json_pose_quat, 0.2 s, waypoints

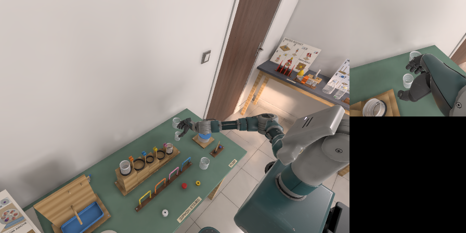R 629 -220 116, 36 42 -83, 75 -66 -1, 62, tips 15 8 124, 21 85 126, 4 85 125, -12 86 122, -28 88 109. Base. Camera 138 408 1005, 47 -54 -69, -70 -71 8
{"arm": {"position": [0.629, -0.220, 0.116], "rotation": [0.123, -0.871, -0.395, -0.264], "gripper": 0.062, "thumb": [0.015, 0.008, 0.124], "index": [0.021, 0.085, 0.126], "middle": [0.004, 0.085, 0.125], "ring": [-0.012, 0.086, 0.122], "little": [-0.028, 0.088, 0.109]}, "base": [0.000, 0.000, 0.000]}

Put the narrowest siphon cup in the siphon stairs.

{"arm": {"position": [0.635, -0.241, 0.104], "rotation": [0.106, -0.895, -0.337, -0.271]}}
